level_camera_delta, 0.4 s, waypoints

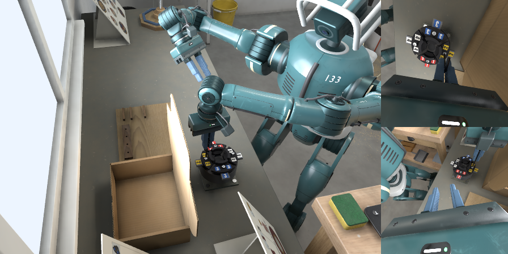R 52 601 832, 53 70 -48, -68 0 -74, 28. L 63 708 624, 0 100 -1, -95 0 -32, 5. Base. Camera 878, 1 71 70, 100 -2 0

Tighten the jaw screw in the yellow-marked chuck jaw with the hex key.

R500500500 L500500500500441500495
